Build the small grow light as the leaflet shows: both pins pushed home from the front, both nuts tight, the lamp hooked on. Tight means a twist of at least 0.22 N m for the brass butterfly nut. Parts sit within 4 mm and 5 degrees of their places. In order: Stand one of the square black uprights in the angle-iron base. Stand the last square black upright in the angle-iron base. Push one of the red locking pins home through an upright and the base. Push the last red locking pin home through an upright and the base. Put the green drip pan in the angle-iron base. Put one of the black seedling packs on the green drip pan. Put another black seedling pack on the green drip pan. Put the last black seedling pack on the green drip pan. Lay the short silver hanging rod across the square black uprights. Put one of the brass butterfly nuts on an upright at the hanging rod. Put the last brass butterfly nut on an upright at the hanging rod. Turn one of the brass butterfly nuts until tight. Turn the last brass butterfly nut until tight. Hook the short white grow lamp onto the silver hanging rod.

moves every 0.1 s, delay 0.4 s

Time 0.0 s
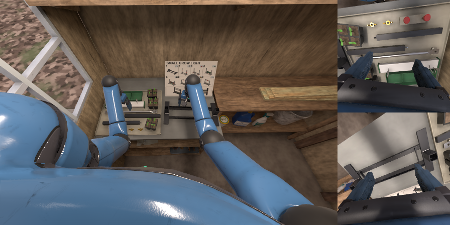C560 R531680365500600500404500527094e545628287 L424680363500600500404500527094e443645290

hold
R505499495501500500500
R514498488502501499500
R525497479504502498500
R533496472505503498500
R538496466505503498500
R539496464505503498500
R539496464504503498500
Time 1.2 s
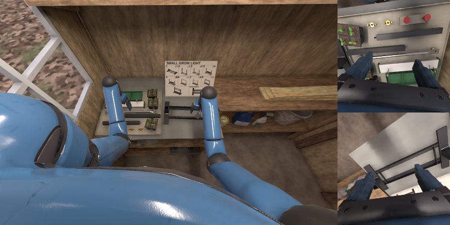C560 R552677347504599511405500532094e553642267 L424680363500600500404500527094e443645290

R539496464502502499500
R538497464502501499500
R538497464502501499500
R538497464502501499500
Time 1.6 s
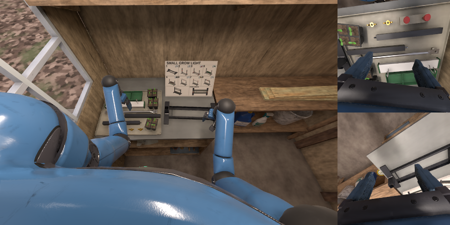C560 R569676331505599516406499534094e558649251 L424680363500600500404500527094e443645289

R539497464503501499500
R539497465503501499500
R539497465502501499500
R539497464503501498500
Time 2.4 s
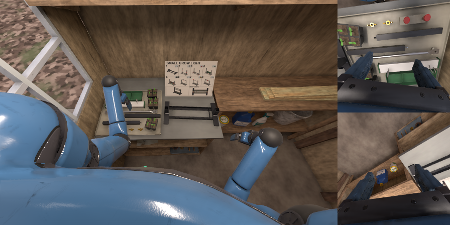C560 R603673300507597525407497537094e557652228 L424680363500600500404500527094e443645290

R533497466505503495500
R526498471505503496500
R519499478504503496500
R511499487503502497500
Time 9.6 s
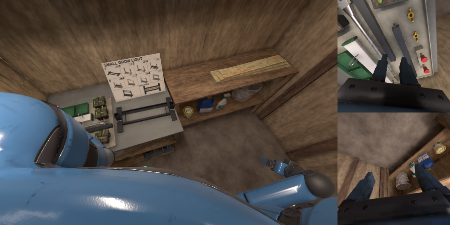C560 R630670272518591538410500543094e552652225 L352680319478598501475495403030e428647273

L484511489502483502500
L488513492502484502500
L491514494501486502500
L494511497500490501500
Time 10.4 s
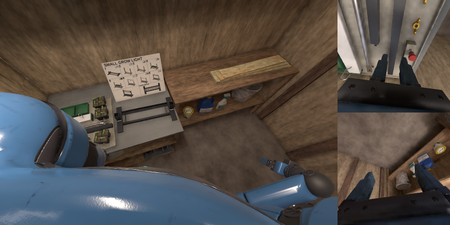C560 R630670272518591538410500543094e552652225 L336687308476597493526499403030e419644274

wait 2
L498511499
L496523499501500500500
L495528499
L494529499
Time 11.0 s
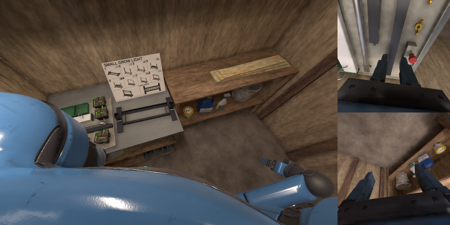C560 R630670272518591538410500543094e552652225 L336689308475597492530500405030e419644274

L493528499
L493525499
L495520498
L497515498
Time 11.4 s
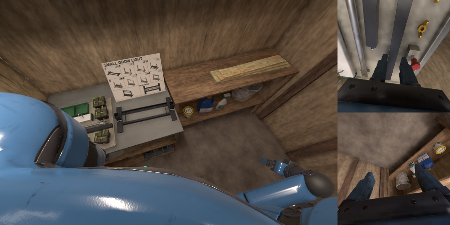C560 R630670272518591538410500543094e552652225 L334697308475597492530500405030e419644274

L498507499
L499501500
hold
L500500500500500500470
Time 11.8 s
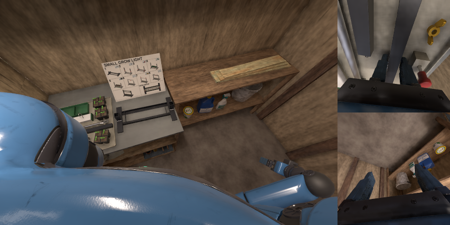C560 R630670272518591538410500543094e552652225 L332708307475597492530500405030e416643274

hold
hold
hold
hold
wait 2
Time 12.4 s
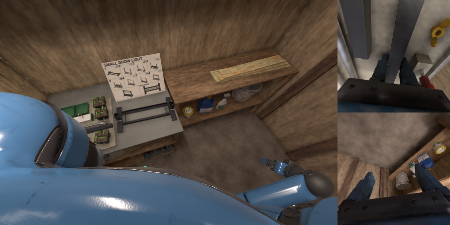C560 R630670272518591538410500543094e552652225 L331711307475597493530500405030e416642274

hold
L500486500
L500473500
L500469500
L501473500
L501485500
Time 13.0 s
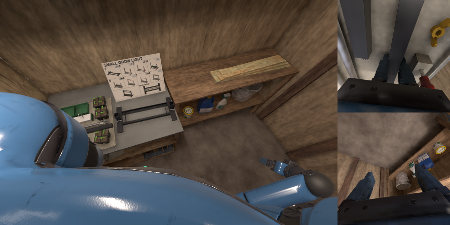C560 R630670272518591538410500543094e552652225 L331711307475597492530500405025e416642274

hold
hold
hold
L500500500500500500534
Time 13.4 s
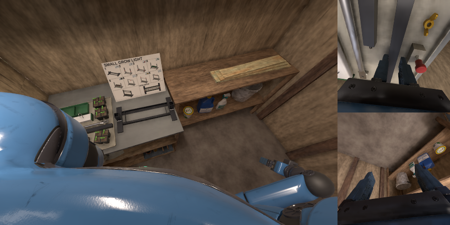C560 R630670272518591538410500543094e552652225 L331699307475597493530501405026e416643274

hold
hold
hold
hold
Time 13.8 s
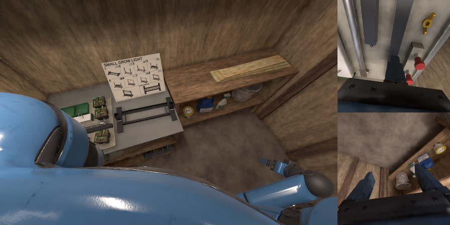C560 R630670272518591538410500543094e552652224 L331698307475597493530500405000e417643274

hold
L501499500
L506498502
L510497504
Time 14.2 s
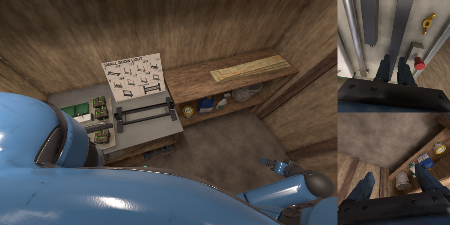C560 R630670272518591538410500543094e552652225 L331698307475597493530500405029e416643274

L508498503499500500500
hold
hold
hold
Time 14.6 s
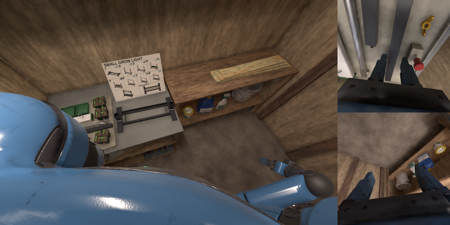C560 R630670272518591538410500543094e552652225 L333697308475597493530500405034e417643274

L497509500
L494519499
L494523499501500500500
L494523499
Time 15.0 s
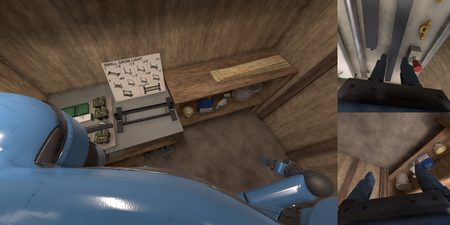C560 R630670272518591538410500543094e552652225 L334697308475597492530500405034e418644274

L495519498
L497513498
L499506499
hold
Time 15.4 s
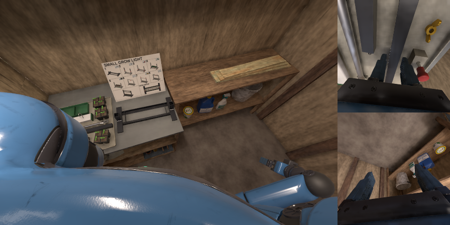C560 R630670272518591538410500543094e552652225 L332705308476597492530500405034e417643274

hold
L500500500500500500466
hold
hold
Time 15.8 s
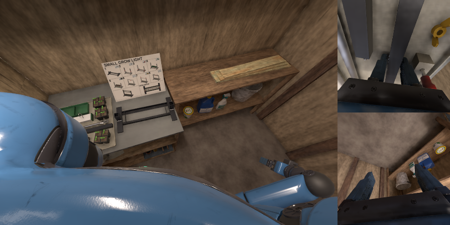C560 R630670272518591538410500543094e552652225 L331710307475597493530500405034e415642275

hold
hold
hold
hold
hold
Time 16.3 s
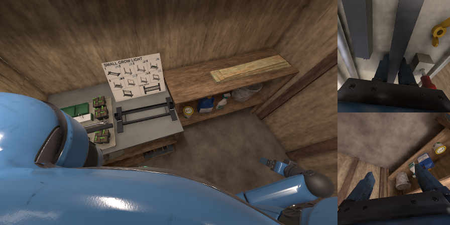C560 R630670272518591538410500543094e552652225 L331710307475597493530500405025e415642275

L500486500
L500473500
L500469501
L500473500
L500483500
hold
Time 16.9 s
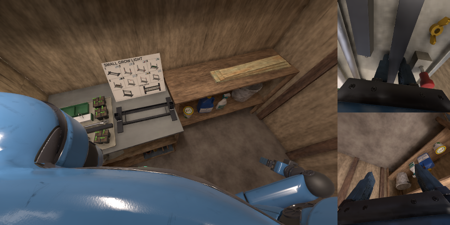C560 R630670272518591538410500543094e552652224 L331707307475597493530500405025e416642274

hold
hold
L506491505502500500500
L513482511505500499500
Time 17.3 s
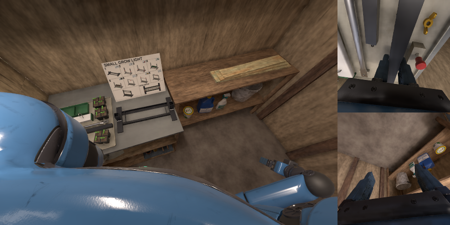C560 R630670272518591538410500543094e552652225 L331698308475597493530500405025e416643274

L523476517507500498500
L534473521508500497500
L541475523508500497500
L545479522508501496500
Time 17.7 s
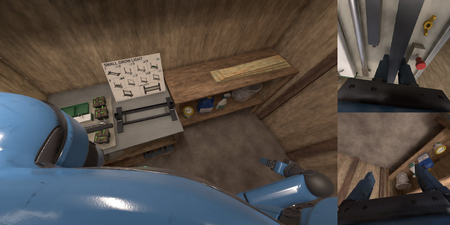C560 R630670272518591538410500543094e552652224 L333696309476597495530502405025e417643274

L547482521507502495500
L549485520506502495500
L550488519506501495500
L551489519505501494500
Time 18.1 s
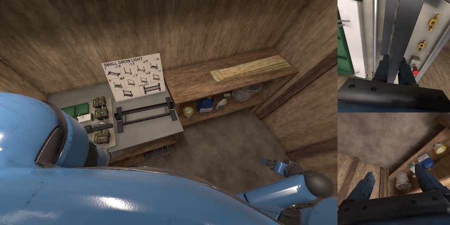C560 R630670272518591538410500544094e552652225 L348685319480598507530513405025e424646273

L552490518505502494500
L552491517504503494500
L553492517504502493500
L553492517504502493500
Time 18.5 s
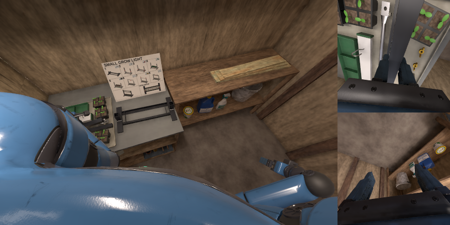C560 R630670272518591538410500544094e552652224 L369679327487598516529519406025e433649270

L553493516503503493500
L553494515503503493500
L553494515502502492500
L554494515502502492500
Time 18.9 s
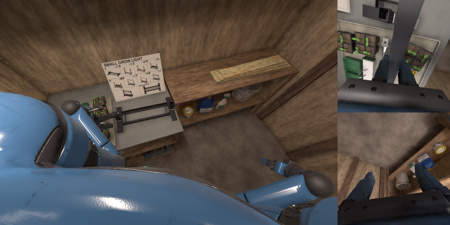C560 R630670272518591538410500544094e552652224 L393675335497597522528522407025e441651267

L554493515502503492500
L554493514502503491500
L553493514502503490500
L553493514501503490500
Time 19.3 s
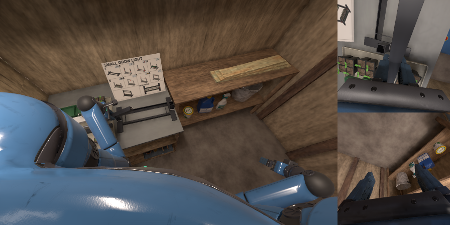C560 R630670272518591538410500544094e552652225 L416673342508596526527523407025e446652265

L554492514501502490500
L554492514501502490500
L554491514500503489500
L554491515500503489500
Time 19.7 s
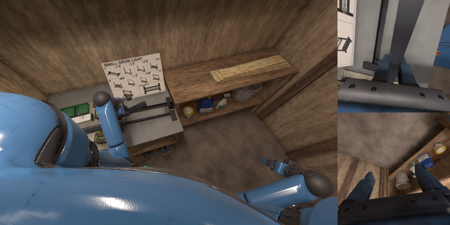C560 R630670272518591538410500544094e552652225 L439670349522594527526521406025e449652265

L554491515499502489500
L554490515499502488500
L553490514499502487500
L553489514499502487500
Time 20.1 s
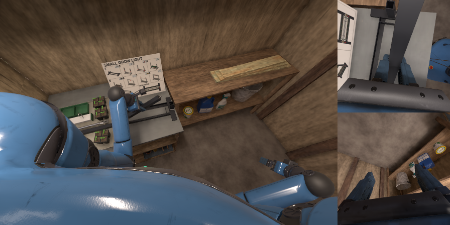C560 R630670272518591538410500544094e552652225 L463667355537589526526518405025e450651268

L553489515498502487500
L552489516498501487500
L548490515498501488500
L543491513498501489500
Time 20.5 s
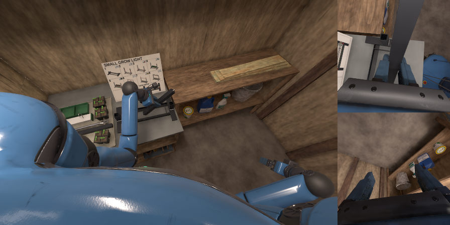C560 R630670272518591538410500543094e552652224 L487663361553582523525511404025e452650275

L532493510498500492500
L520495506499500495500
L509496503500500497500
L502498501
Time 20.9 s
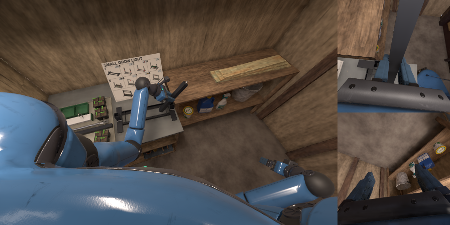C560 R630670272518591538410500543094e552652224 L509659368567572519524503403025e456648283

hold
L500499500
hold
hold
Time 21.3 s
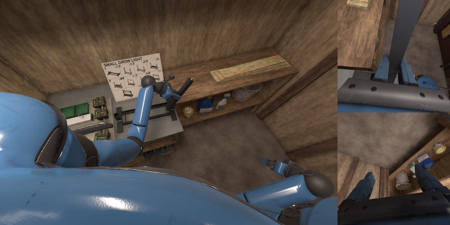C560 R630670272518591538410500543094e552652224 L517658370571568518524500403025e459646287

hold
L500498499
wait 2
L500499500
hold
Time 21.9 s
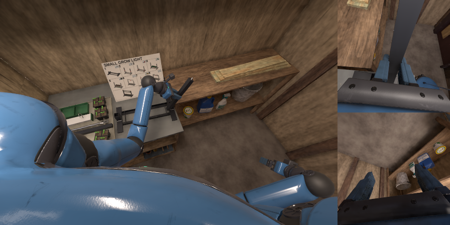C560 R630670272518591538410500543094e552652224 L517658370572568518524500403025e459646287

L501498501502500499500
L503498503505501499500
L505498505510502499500
L507498507514503499500
L508499508514503499500
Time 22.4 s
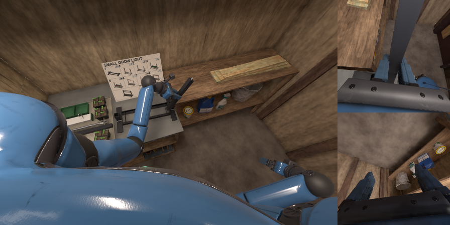C560 R630670272518591538410500543094e552652224 L517658370572567518524500403025e459646287

L508499508513503499500
L504502506510502498500
L499505503505501497500
L496505502501500496500
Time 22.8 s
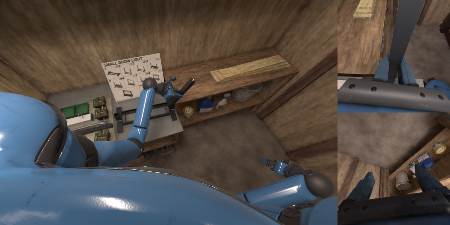C560 R630670272518591538410500543094e552652224 L520657373573563526521516404025e459647285

L495502501499500495500
L495499500499500494500
L495497501498500494500
L493497502497500493500
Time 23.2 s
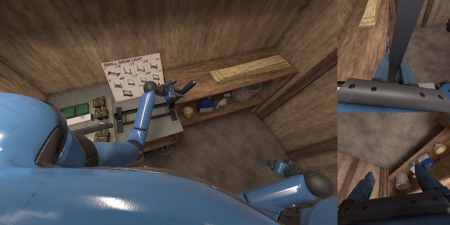C560 R630670272518591538410500543094e552652224 L521659376576557531519527406025e458648283

L490497504496500492500
L489497505495500491500
L488497506494500490500
L488499505495500490500
